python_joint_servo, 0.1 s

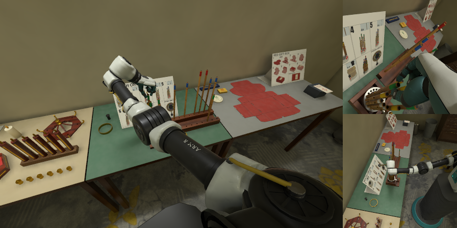R joints 67 -7 31 -41 -98 85, 651 -266 308, 0 -1 -100, 8 -100 1, 7, tips 16 31 124, 15 63 125, 7 43 68, -10 41 61, -22 40 55. Torso joints 456. Base. Head -32 44. Camera 63 -46 762, 61 -38 -70, -53 -85 0
arm.servo_j([1.174, -0.119, 0.549, -0.715, -1.709, 1.492])
arm.gripper.move(0.007)
arm.move_thumb(0.016, 0.031, 0.124)
arm.move_index(0.015, 0.063, 0.125)
arm.move_middle(0.007, 0.043, 0.068)
arm.move_ring(-0.010, 0.041, 0.061)
arm.move_little(-0.022, 0.040, 0.055)
torso.move(0.456)
base.move(0.000, 0.000, 0.000)
head.move(-0.558, 0.770)

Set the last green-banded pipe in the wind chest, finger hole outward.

arm.servo_j([1.165, -0.102, 0.649, -0.721, -1.759, 1.417])
arm.gripper.move(0.009)
arm.move_thumb(0.016, 0.029, 0.124)
arm.move_index(0.015, 0.064, 0.125)
arm.move_middle(0.007, 0.043, 0.071)
arm.move_ring(-0.010, 0.042, 0.064)
arm.move_little(-0.022, 0.040, 0.058)
